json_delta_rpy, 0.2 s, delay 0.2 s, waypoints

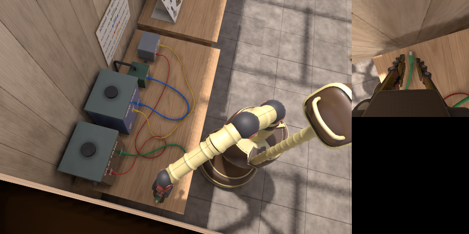R 390 620 104, 0 25 -97, 100 -5 -1, 30. Base. Camera 347 668 1454, 11 -35 -93, -90 -43 5

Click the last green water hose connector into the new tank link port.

{"arm": {"position": {"x": 2.4, "y": -3.8, "z": -15.6}, "rotation": {"roll": 0.2, "pitch": 0.1, "yaw": -0.9}}, "base": {"forward": 0.0, "left": 0.4, "turn_left": 0.0}}
